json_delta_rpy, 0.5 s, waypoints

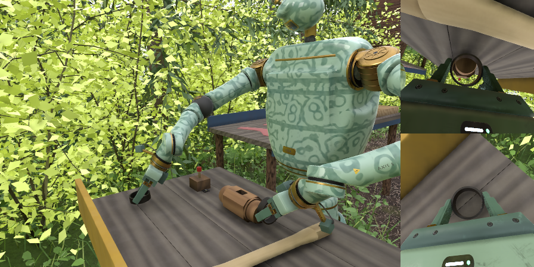R 668 -172 842, 52 -27 -81, -47 -88 -1, 69. L 410 182 858, 3 -74 -67, 100 3 0, 70. Base. Camera 895 684 1234, -47 -86 -22, -87 49 -4

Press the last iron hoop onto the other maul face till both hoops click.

{"right": {"position": {"x": -56.2, "y": 22.5, "z": 20.3}, "rotation": {"roll": 8.2, "pitch": 16.2, "yaw": -11.5}, "grip": 0.54}, "left": {"position": {"x": -0.2, "y": 0.2, "z": 0.2}, "grip": 0.54}}
